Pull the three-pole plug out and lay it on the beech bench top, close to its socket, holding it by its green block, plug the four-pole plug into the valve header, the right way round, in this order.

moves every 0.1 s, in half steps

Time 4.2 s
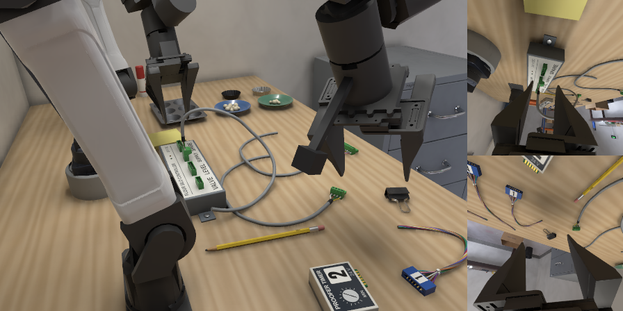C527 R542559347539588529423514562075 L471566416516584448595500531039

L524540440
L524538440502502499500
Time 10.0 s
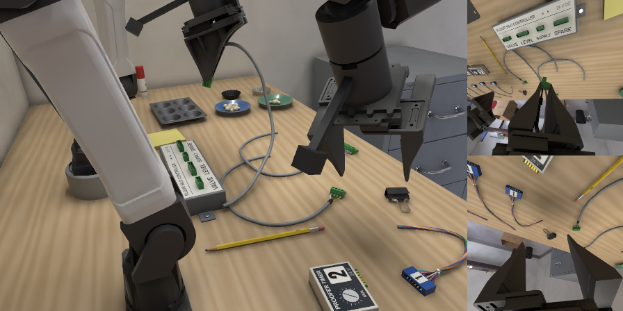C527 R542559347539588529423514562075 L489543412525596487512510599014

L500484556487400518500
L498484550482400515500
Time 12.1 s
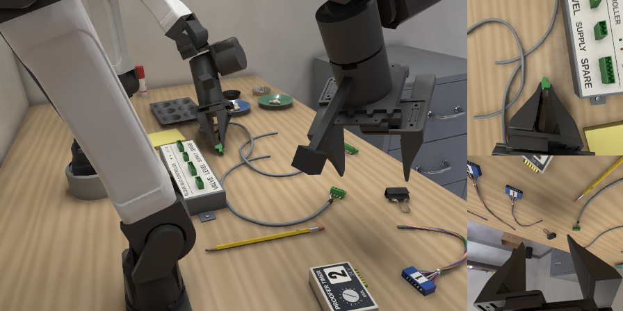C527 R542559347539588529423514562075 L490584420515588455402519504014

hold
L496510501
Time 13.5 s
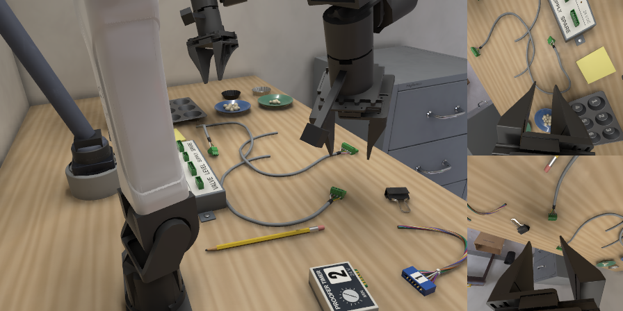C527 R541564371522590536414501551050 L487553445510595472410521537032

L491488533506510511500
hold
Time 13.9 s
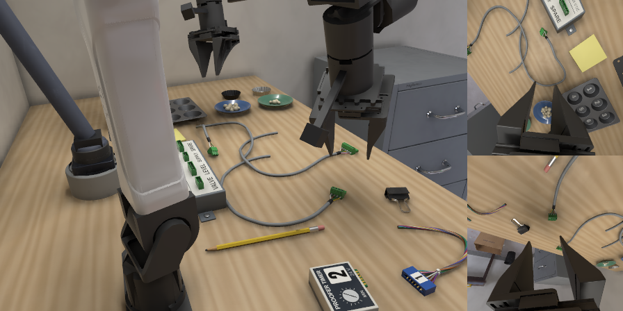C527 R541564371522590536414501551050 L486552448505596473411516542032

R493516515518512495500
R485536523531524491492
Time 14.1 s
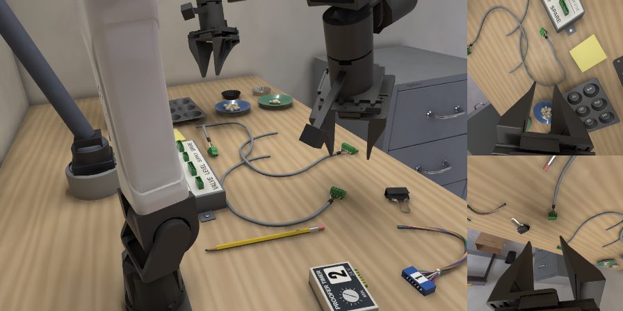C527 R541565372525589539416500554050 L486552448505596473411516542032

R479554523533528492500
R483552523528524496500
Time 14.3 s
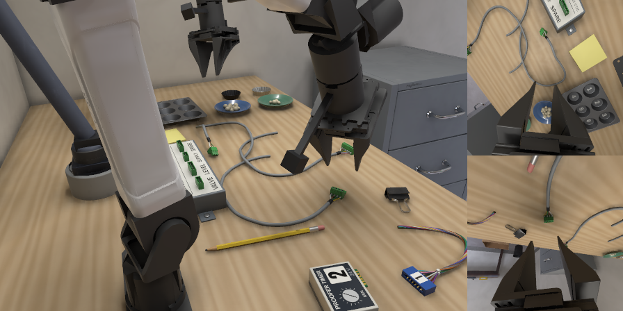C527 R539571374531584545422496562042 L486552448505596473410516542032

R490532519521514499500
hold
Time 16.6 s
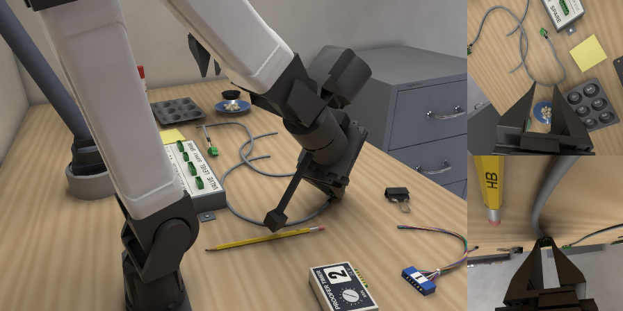C527 R538583376544569557427490568020 L486552448505596473411516542032

R474428505506508511500
R450412508507516519500
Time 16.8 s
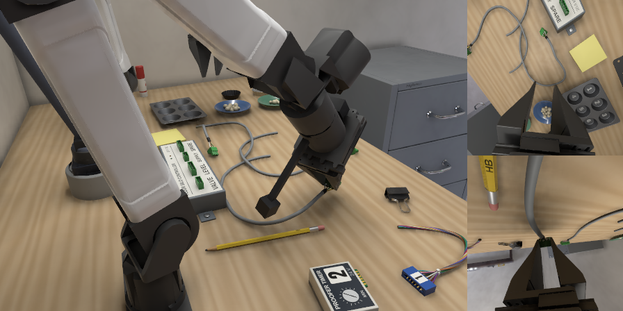C527 R535577376543570557430486570020 L486552448505596473411516542032

R425412511505520530500
R409422509503522542500
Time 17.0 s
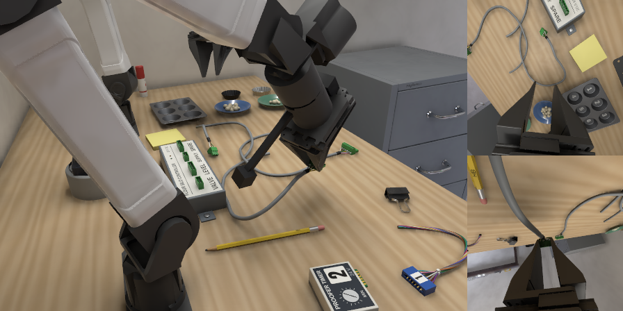C527 R527569377538574555437477574020 L486552448505596473411516542032

R401440505494522552500
R401454503485522555500
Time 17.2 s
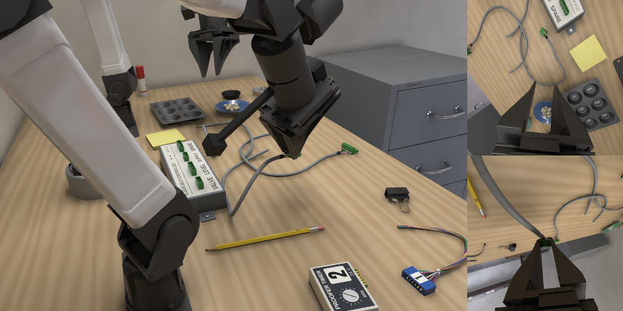C527 R517564378528581551448468579020 L486552448505596473411516542032

R407464503477520553500
R415470502470518550500
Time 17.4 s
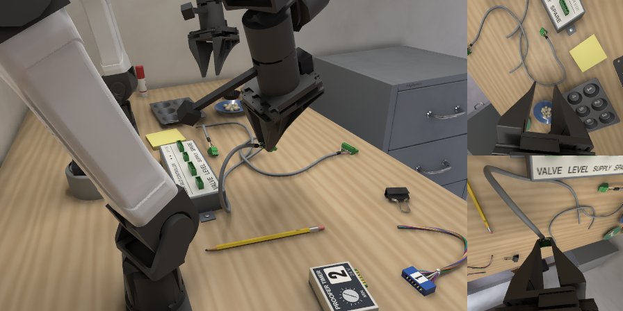C527 R508560378515589543459466585020 L486552448505596473411516542032

R425478499464516546500
R429482499458514542500
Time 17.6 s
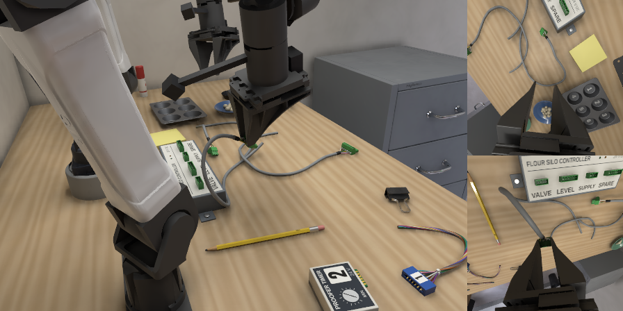C527 R501559378503595531468472591020 L486552448505596473411516542032

R431488498455512539500
R437492498453508535500
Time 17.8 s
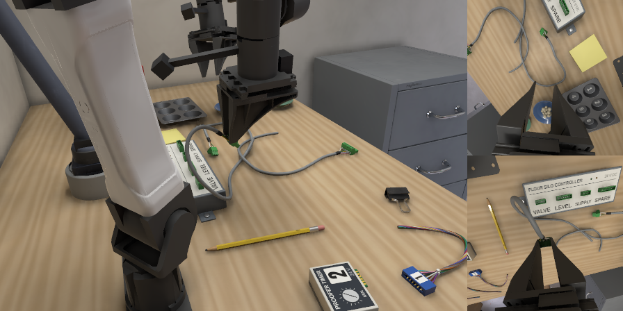C527 R494558378491598516474482595020 L486552448505596473411516542032

R441496497454506537500
R446502499459504539500
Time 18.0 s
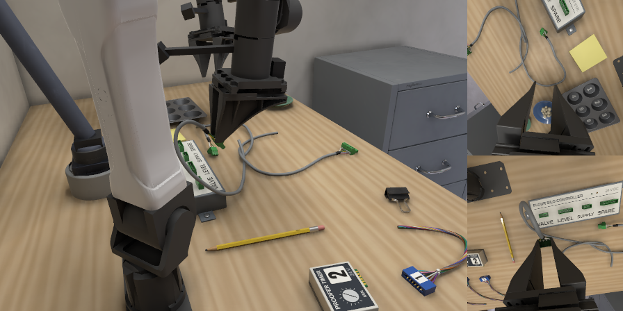C527 R489558378479598501477494597020 L486552448505596473411516542032

R456512495469504542500
R463516493478502543500
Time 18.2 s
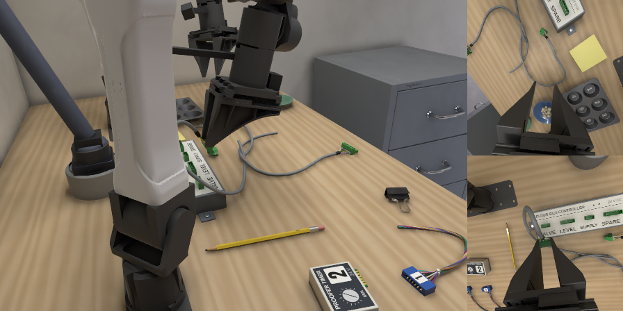C527 R485560377467594492478500598020 L486552448505596473411516542032

R470514494485500540500
R476510494491502531500
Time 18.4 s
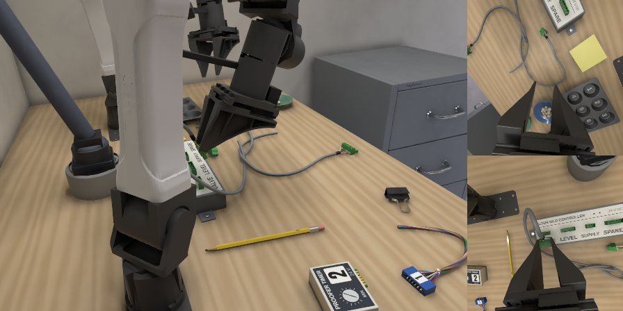C527 R483562377457590489478501597020 L486552448505596473411516542032

R485504495493504522500
R487500494
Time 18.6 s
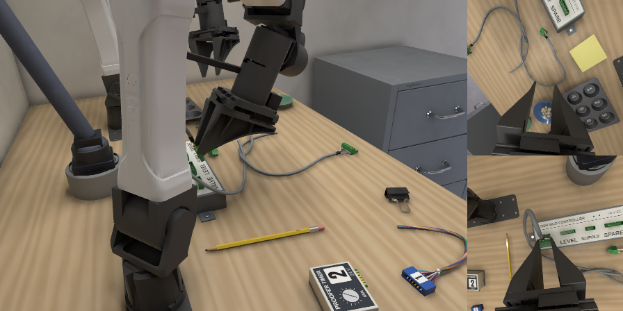C527 R483562377454588489478501598020 L486552448505596473411516542032

hold
hold
R491504493495502515500
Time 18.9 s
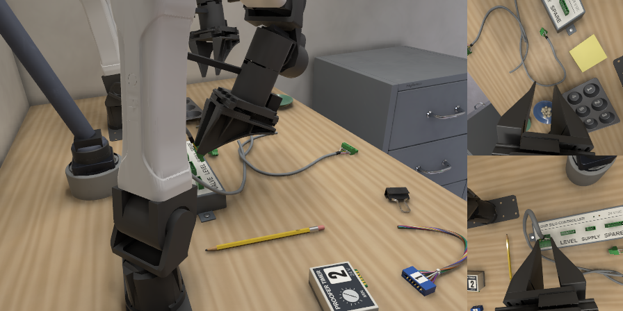C527 R483562377453588489479501598020 L486552448505596473411516542032

R491508493493502522500
R491512493491502527500
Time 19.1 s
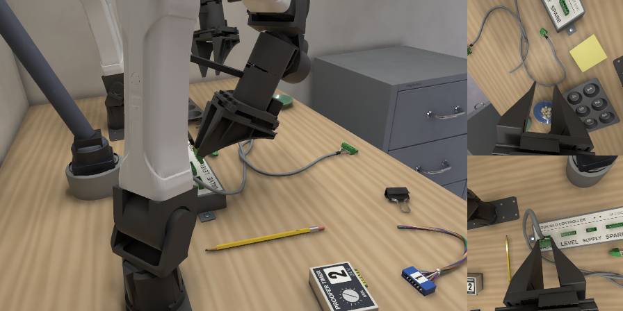C527 R483564377449585488479501598020 L486552448505596473411516542032

R489514493492502529500
R492516495493502533500
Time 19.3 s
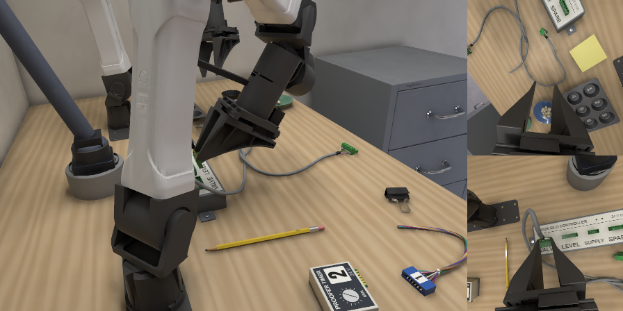C527 R482565377443581486478501598020 L486552448505596473411516542032

R492516497493502533500
R495512498493502526500
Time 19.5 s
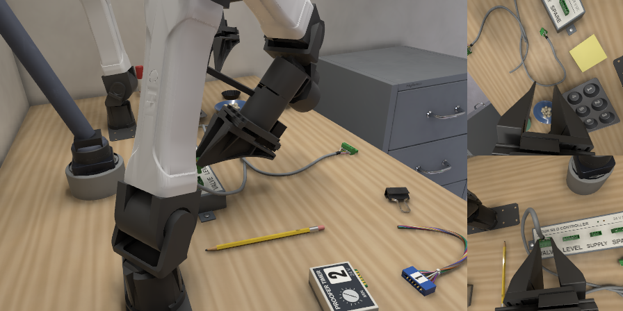C527 R482568377436575485478501598020 L486552448505596473411516542032

R497506499495502521500
R498500501
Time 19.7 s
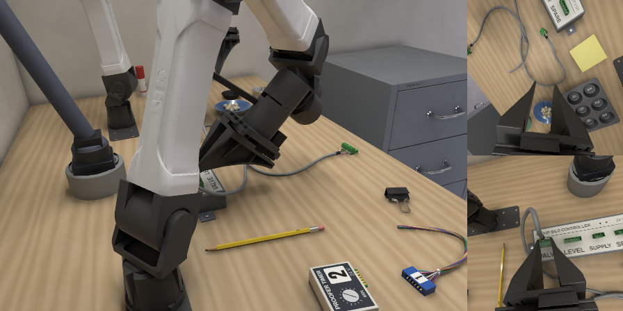C527 R482569376431571484478501598020 L486552448505596473411516542032

R500498504
R500496504
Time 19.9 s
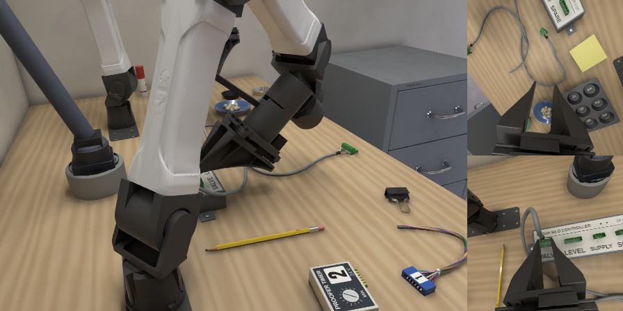C527 R482569376430570483478501598020 L486552448505596473411516542032

hold
hold
R502504506498502501500
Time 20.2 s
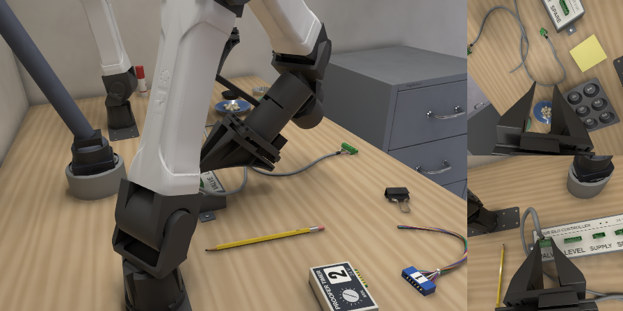C527 R482569376430570484478501598020 L486552448505596473411516542032

R507512506497500497500
R507512506498500494500
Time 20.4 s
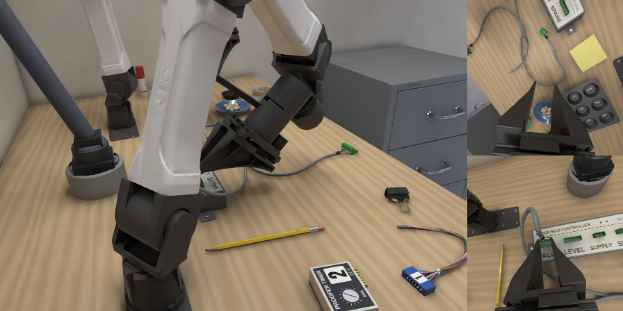C527 R482570376431570483478502598020 L486552448505596473411516542032

R506508504499500496500
hold
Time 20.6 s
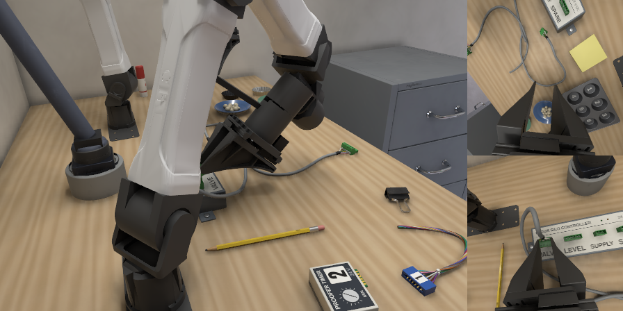C527 R482570377431571483478503598020 L486552448505596473411516542032

hold
R503508501499498498500
R502512499499496498500
R502518499501494497500
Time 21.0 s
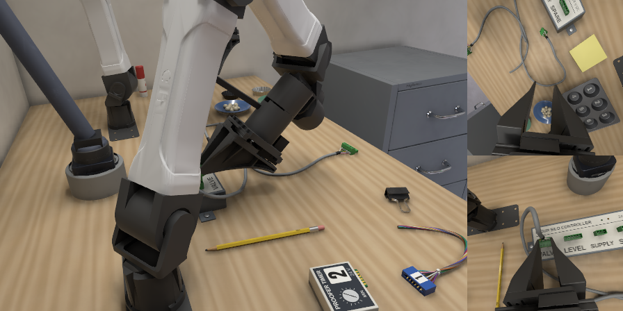C527 R482571377432571482478503597020 L486552448505596473411516542032

R504526499500494496500
R510536503503494492500
R517546506506494487500
R521554509509492484500
R523558510510492481500
R525558510
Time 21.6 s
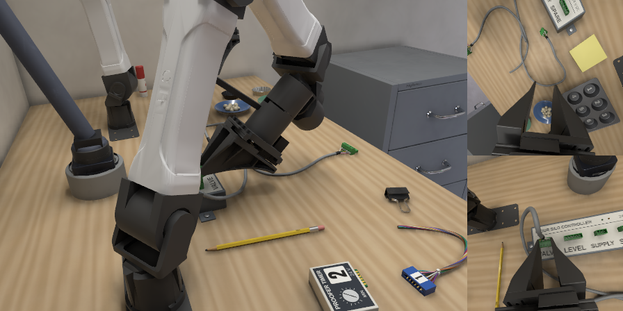C527 R483571377432571482477503597020 L486552448505596473411516542032

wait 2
R515538505508492488500
R506520500506494493500
R500510496503496497500
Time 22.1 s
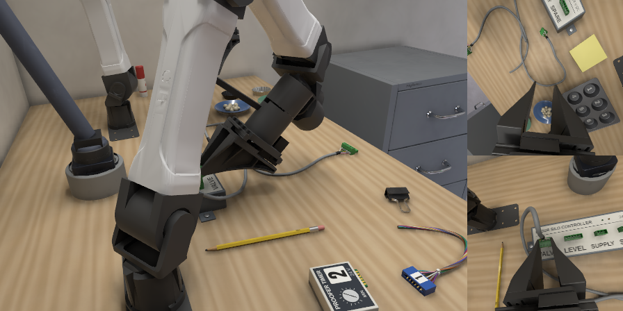C527 R482571377432571482477502597020 L486552448505596473411516542032

R495502491500496500500
R495500491498496501500
R495502493499496498500
R502518495500494496500
R510532498503494490500
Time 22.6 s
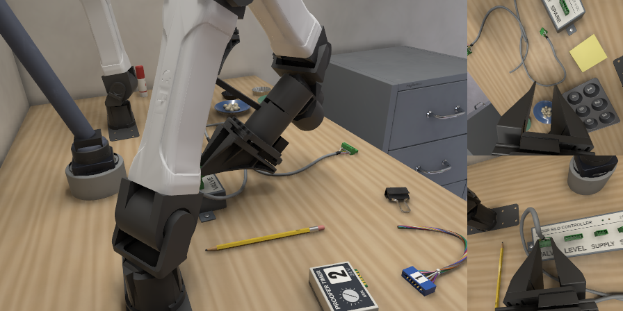C527 R482571376432571482477503597020 L486552448505596473411516542032

R516542503504492488500
R520548507507492485500
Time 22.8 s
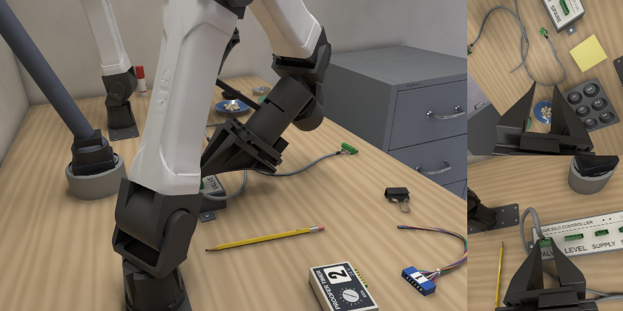C527 R483572376432571482477503597020 L486552448505596473411516542032

R523548509
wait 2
R529558515511494479500
R540568521513494474500
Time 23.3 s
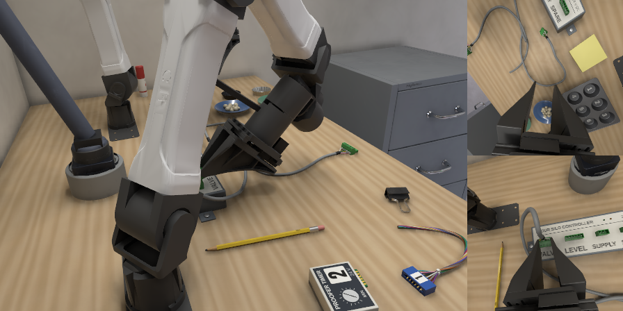C527 R483572376433572482477503597020 L486552448505596473411516542032

R551582528518492468500
R562596534521490460500
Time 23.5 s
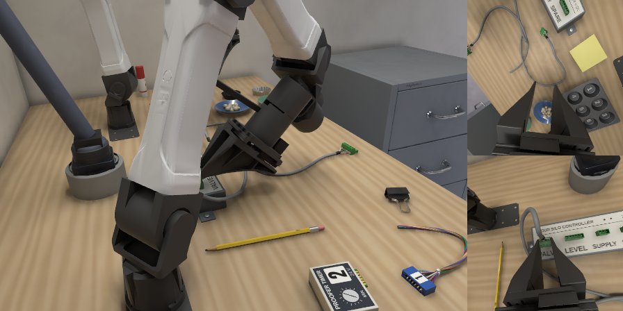C527 R483573377433572482477503597020 L486552448505596473411516542032

R571610540525488452500
R581626544529488446500
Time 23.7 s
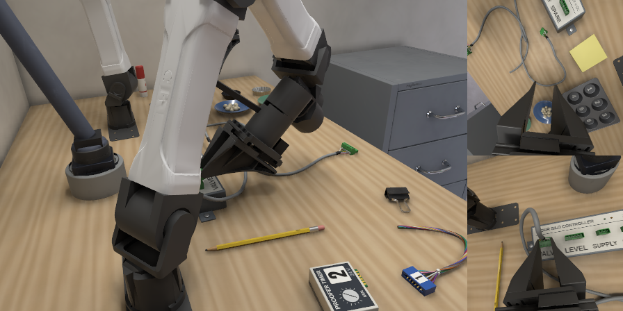C527 R483573377433572482477503597020 L486552448505596473411516542032

R594640550533486440500
R602654555537484433500
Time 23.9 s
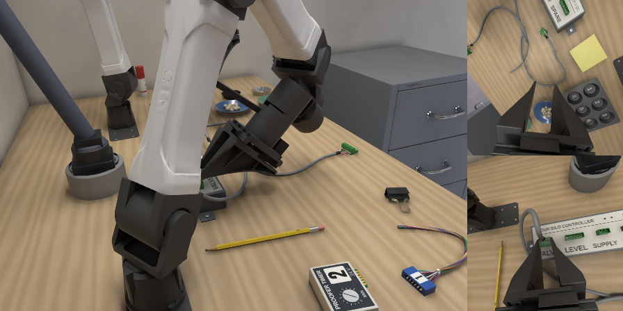C527 R483573377433572482477503597020 L486552448505596473411516542032

R611664561539484428500
R621670565543484422500
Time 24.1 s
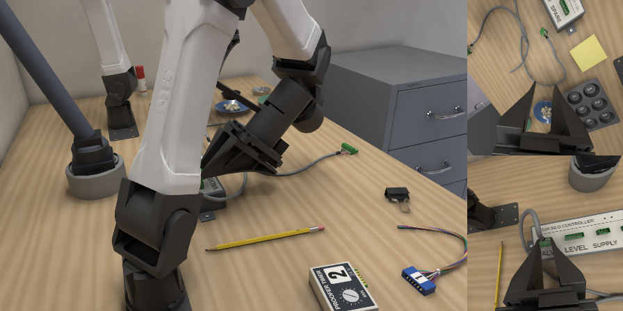C527 R483574377434573482477503597020 L486552448505596473411516542032

R622666567543482417500
R619654566543484417500
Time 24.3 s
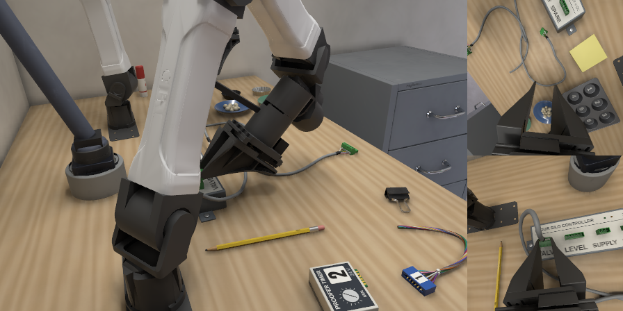C527 R483574377435574483478502597020 L486552448505596473411516542032

R604630561537486428500
R588600552530490444500
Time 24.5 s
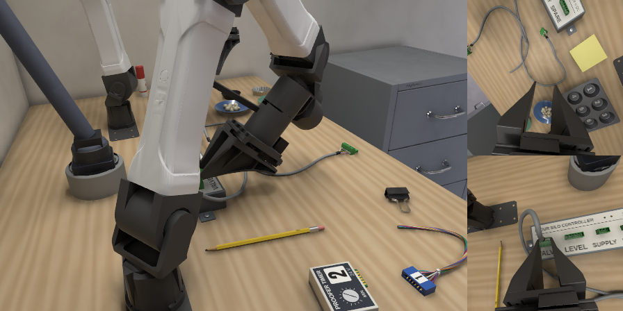C527 R483572376434573483478502598020 L486552448505596473411516542032

R568572543523492459500
R546544530515496473500
R523516517508498488500
R500490504501500504500
R486476497496502512500
R476466492492504518500
R475464490493504520500
R475462490
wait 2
R482476492497504508500
R488490496500500496500
